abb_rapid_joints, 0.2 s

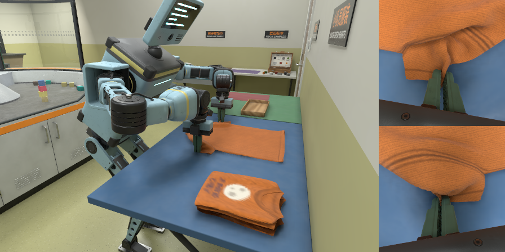R joints 119 49 -91 125 -95 88 -13, 424 -191 14, 1 0 -100, 100 -1 1, 3. L joints 115 48 -86 124 84 -91 -15, 426 187 16, 0 0 -100, -100 1 0, 6. Torso joints 318. Base. Camera 705 -1007 439, -34 87 -35, 93 36 0
T_ROB_R: MoveAbsJ [119.3,48.6,-91.3,124.6,-94.6,88.1,-13.2], vmax, fine, tool0;
T_ROB_R: g_MoveTo 2.6;
T_ROB_L: MoveAbsJ [115.0,47.8,-85.9,124.1,84.4,-91.2,-14.8], vmax, fine, tool0;
T_ROB_L: g_MoveTo 6.5;
Set_torso [317.6];
Set_base [0.0,0.0,0.0];

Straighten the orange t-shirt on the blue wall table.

T_ROB_R: MoveAbsJ [119.4,48.5,-91.3,124.5,-94.4,88.2,-13.3], vmax, fine, tool0;
T_ROB_R: g_MoveTo 0.3;
T_ROB_L: MoveAbsJ [115.0,47.8,-85.9,123.9,84.6,-91.4,-15.0], vmax, fine, tool0;
T_ROB_L: g_MoveTo 7.4;
Set_base [-0.1,0.0,0.0];
